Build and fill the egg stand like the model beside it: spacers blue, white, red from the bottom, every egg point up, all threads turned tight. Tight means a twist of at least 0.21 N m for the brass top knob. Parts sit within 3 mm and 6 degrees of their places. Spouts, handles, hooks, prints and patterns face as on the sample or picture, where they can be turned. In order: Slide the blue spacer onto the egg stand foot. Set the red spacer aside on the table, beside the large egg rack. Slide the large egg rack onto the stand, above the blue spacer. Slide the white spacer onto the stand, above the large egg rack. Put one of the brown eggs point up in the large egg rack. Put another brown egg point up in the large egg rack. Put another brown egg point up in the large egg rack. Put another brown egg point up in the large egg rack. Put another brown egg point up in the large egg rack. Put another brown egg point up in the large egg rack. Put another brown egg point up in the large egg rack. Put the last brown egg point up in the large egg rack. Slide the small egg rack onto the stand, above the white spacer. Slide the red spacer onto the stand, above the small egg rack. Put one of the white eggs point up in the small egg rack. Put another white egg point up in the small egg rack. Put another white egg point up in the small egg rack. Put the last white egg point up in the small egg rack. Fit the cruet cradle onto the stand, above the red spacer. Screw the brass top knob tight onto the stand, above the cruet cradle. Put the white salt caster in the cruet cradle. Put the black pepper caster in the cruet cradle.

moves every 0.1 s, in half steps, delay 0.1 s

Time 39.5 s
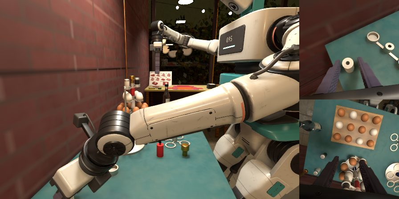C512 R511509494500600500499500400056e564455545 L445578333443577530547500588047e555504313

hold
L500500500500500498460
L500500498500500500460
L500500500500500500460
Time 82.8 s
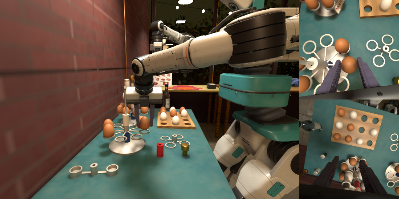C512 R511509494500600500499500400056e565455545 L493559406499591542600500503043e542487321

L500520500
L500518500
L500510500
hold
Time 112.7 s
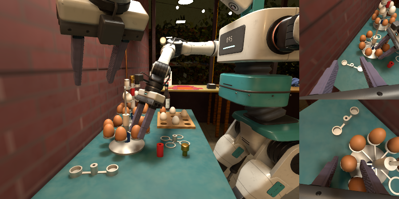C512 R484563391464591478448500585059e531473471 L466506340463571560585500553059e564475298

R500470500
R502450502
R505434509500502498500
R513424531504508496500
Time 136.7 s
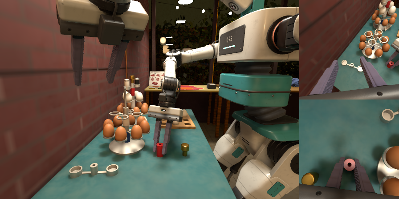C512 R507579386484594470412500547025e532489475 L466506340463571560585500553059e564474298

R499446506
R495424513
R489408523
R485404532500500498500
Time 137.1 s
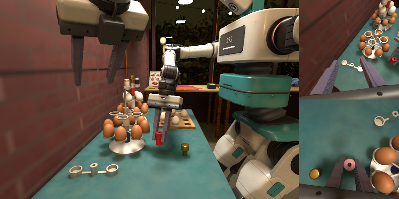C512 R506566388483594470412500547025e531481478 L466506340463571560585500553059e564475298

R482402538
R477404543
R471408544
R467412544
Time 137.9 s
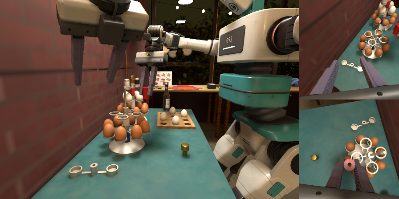C512 R492525406484594469412500547025e533461496 L466506340463571560585500553059e564475298

R434436525
R433448515
R449468508
R466484500
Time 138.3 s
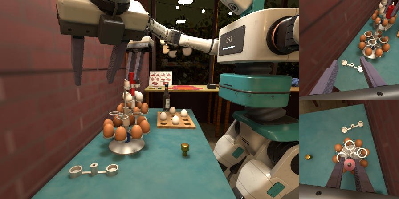C512 R478511411485594469412501547025e533457493 L466506340463571560585500553059e564475298

R482494498
hold
hold
hold
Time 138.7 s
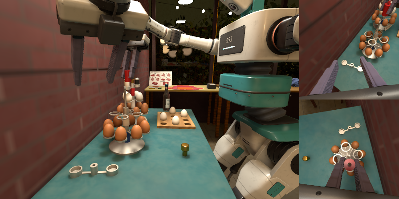C512 R475510411484594469412500547025e533457490 L466506340463571560585500553059e564475298

R495504491
R490506479
R487512473
R487516475
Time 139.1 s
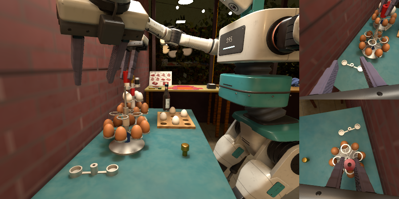C512 R474511408484594470412500547025e533457487 L466506340463571560585500553059e564475298

R492518487
R498516496
R500518500
R500520500
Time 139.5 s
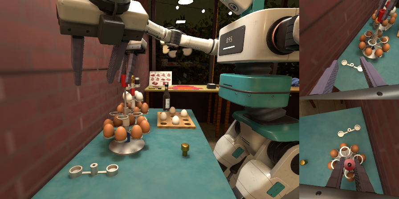C512 R472515406484594470412500547025e532459483 L466506340463571560585500553059e564475298

R500520500
R500516500
R500508500
R500502500
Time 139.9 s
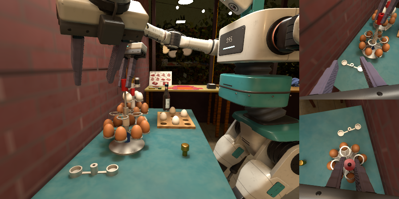C512 R472519406484594470412500547025e532462483 L466506340463571560585500553059e564475298

hold
hold
R500512500
R500526500
R500538500
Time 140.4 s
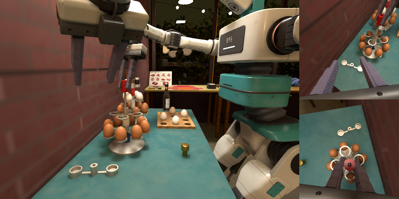C512 R472521406484594470412500547025e532462484 L466506340463571560585500553059e564475298

R500546500
R500552500
R500556500
R500544500
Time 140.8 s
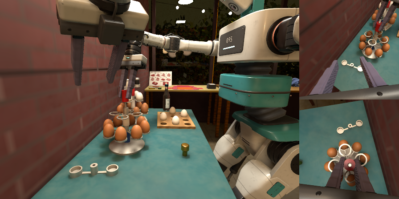C512 R472531406484594470412500547025e531467484 L466506340463571560585500553059e564475298

R502526500
R500510500e500494498
R500504500e500494498
hold
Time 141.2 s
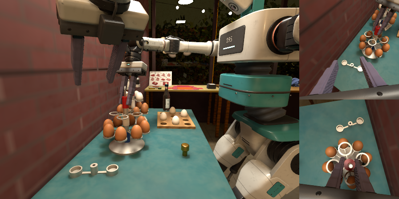C512 R472537406484594470412500547025e531469484 L466506340463571560585500553059e564475298

hold
R500500500500500500531
hold
hold
hold
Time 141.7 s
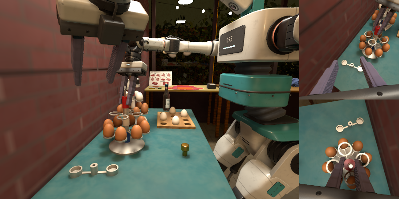C512 R472537406484594470412500547034e531469484 L466506340463571560585500553059e564475298

hold
hold
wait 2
R505492508
R510484519
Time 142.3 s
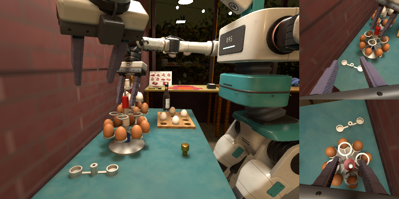C512 R473536406484594470412500547056e531469484 L466506340463571560585500553059e564475298

R518484536
R528490549
R542506566
R553522577
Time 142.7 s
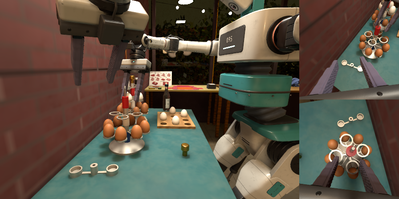C512 R478534415483594469412500547056e532467494 L466506340463571560585500553059e564475298

R561532578500498500500
R566534573498494500500
R570536569498492498500
R574538566498492498500
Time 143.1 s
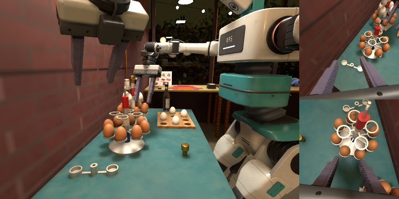C512 R491540431483593468411499545056e538468516 L466506340463571560585500553059e564475298

R575538562498492500500
R575538560498490500500
R577542558498488498500e553516563
R578542554498488500500e557514560
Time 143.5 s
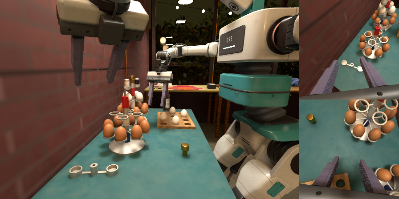C512 R508549445485592465408500539056e549472533 L466506340463571560585500553059e564475298

R580540551498488500500e565514561
R582542549496486500500
R575540544496486498500
R566534537496486498500
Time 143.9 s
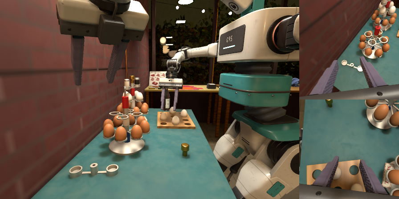C512 R526558456488591461405500530056e563476547 L466506340463571560585500553059e564474298

R549526525498490500500
R530516515500494500500
R513508507
hold
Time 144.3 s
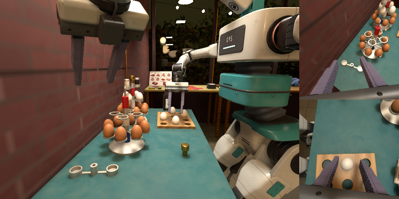C512 R535563461490591459403500523056e573479553 L466506340463571560585500553059e564474298

R500500500
hold
R500502500
R500512500
R502528498
R502546498
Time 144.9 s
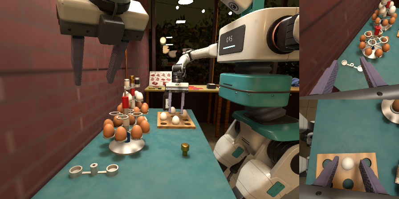C512 R535564461490591459403500523056e573479553 L466506340463571560585500553059e564474298

R502558500
R502550500
R500534500e489508493
R500516500
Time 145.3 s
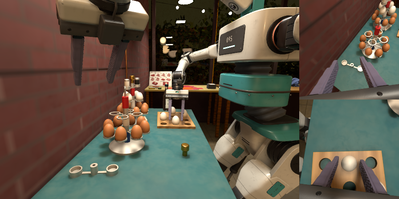C512 R536575461490591459403500523056e571484551 L466506340463571560585500553059e564474298

R498504500
R500500500
hold
R500500500500498500484
hold
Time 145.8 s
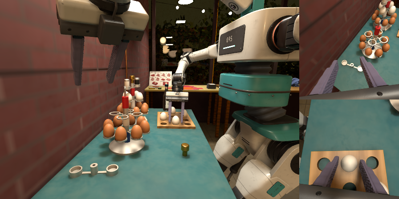C512 R536577461490591459403500523056e570484551 L466506340463571560585500553059e564474298

hold
hold
hold
hold
hold
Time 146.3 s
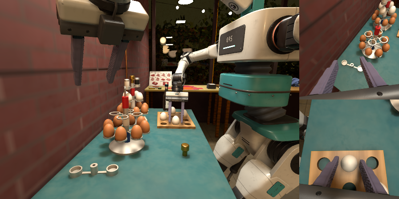C512 R535577461491591459403500523054e570484550 L466506340463571560585500553059e564474298

hold
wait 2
R500488500
R498474498500502500500
R483456494500512500500
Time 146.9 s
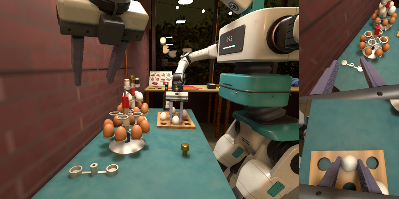C512 R535576461491591459403500523043e570483551 L466506340463571560585500553059e564474298

R467442490500522500500
R446438482500528500500
R427442474500532500500
R416448469500536500500e446478466
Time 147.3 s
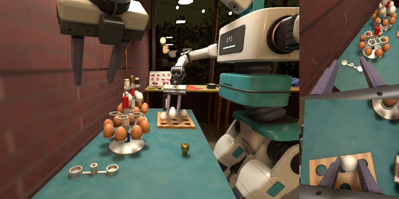C512 R528565459485591461407500536043e568480550 L466506340463571560585500553059e564474298

R414452465498536500500
R412456466498534502500
R412458466500534502500
R413458463500536500500
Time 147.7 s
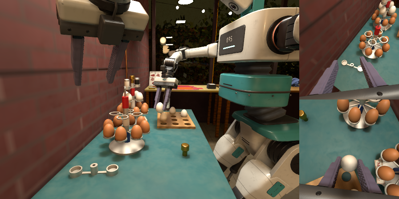C512 R509554451475591466420500560043e556477541 L466506340463571560585500553059e564475298

R413458461500536500500
R413460461500534502500e448476431
R413462459500534502500
R415464457500534502500
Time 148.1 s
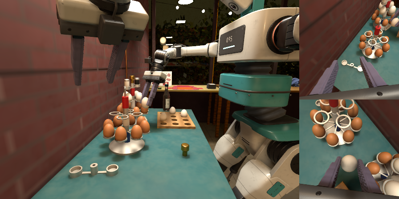C512 R490545443467591474439500579043e544473527 L466506340463571560585500553059e564475298

R417464455500534502500
R418464453500534502500
R422466448500536502500
R427468444500536502500
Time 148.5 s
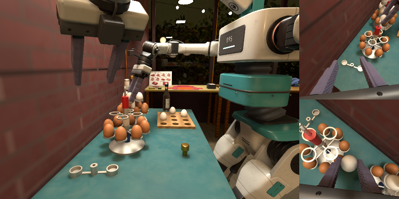C512 R471537433462591484462500592043e535470508 L466506340463571560585500553059e564475298

R433470439500534502500
R450478429500534502500
R471490423500530502500
R503516433500520504500
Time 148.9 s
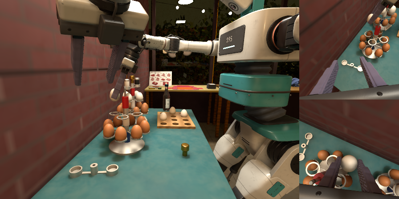C512 R457531419459591495488500599043e531468482 L466506340463571560585500553059e564475298

R525540455
R522542479
R509530495
R502516500
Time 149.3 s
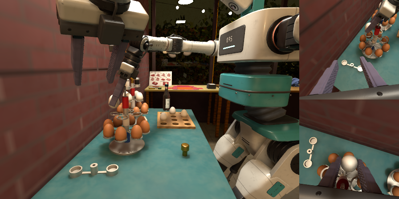C512 R460537409458591499497500600043e532471470 L466506340463571560585500553059e564475298

hold
R500500500
R500500500
R500502500
R500508498
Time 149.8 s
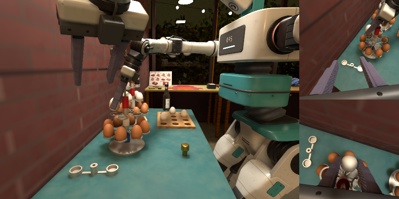C512 R460540408458591499497500600043e532472471 L466506340463571560585500553059e564475298

R500516498
R500520498
R500518500
R500510500
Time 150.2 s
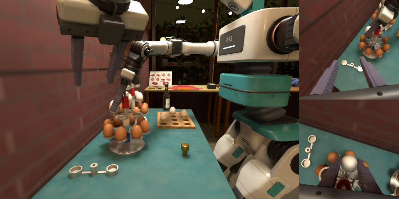C512 R460543408458591499497500600043e532474470 L466506340463571560585500553059e564475298

hold
hold
R500500500500500500513
hold
hold
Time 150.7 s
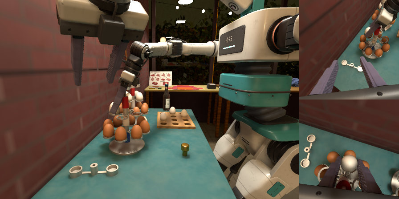C512 R460544408458591499497500600043e532474470 L466506340463571560585500553059e564475298

hold
hold
hold
R502488500
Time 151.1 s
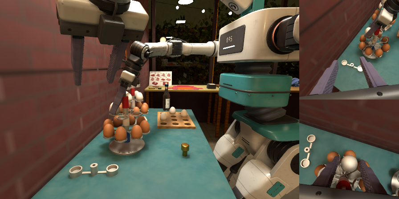C512 R460544408458591499497500600056e532474470 L466506340463571560585500553059e564475298

R502474500
R500454500
R498436502500502498500
R499420512500510496500
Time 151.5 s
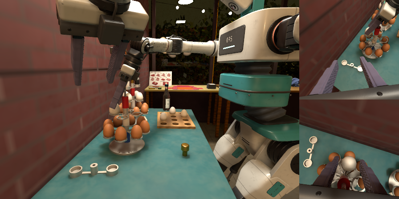C512 R460536408458591499497500600056e532471470 L466506340463571560585500553059e564475298

R507412525500516496500
R520428550500524496500
R532456575499528494500
R544492586499524494500
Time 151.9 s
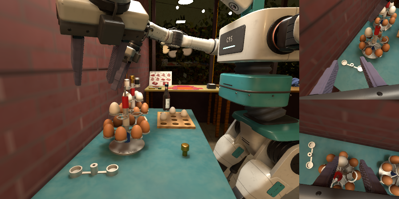C512 R463520416461592504511500599056e532462474 L466506340463571560585500553059e564475298

R554518587499516494500
R557536582499510494500e507502596
R559546578499504494500
R561550574501500494500
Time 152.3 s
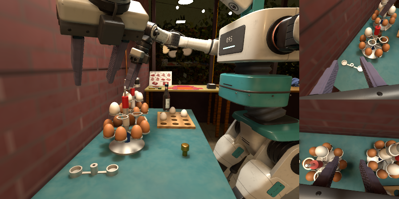C512 R475524435464593507522501598056e533460494 L466506340463571560585500553059e564475298

R561554574501498494500
R562556570499496494500
R562556568499494494500
R562558566499492494500
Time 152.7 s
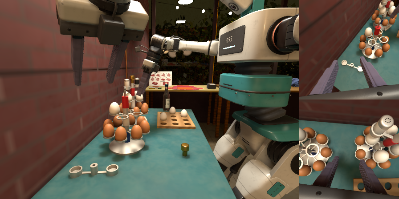C512 R488535450467594506520501598056e537464513 L466506340463571560585500553059e564475298

R561556564499490494500
R563558561501488494500
R561558560502488496500e545520563
R561558562500486496500e553520563
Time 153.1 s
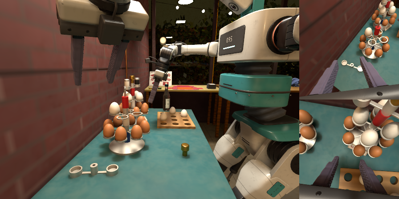C512 R502548464470595503512500599056e546470530 L466506340463571560585500553059e564475298

R561556560499486494500e557520562
R558554554501486494500
R551546547502488496500
R538534532500490496500
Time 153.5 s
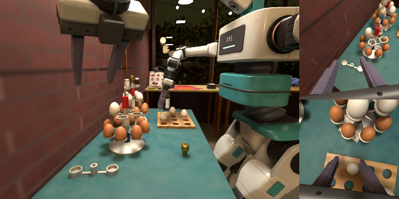C512 R515560477472596500501500600056e558474543 L466506340463571560585500553059e564474298

R522520520500494496500
R509510509
hold
hold
